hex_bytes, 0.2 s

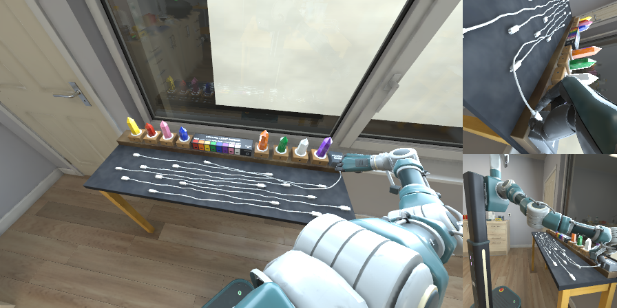R 507 629 464, 7 87 49, -99 1 11, 6, tips 18 33 124, 16 63 127, 6 44 63, -10 43 56, -22 42 51. Base. Head -35 48. Camera 694, 0 75 67, 100 0 0

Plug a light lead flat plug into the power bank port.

85380F7E181A7F3869E917FF7CD7FE8008337FF80080080D800800800800800800800800800800800
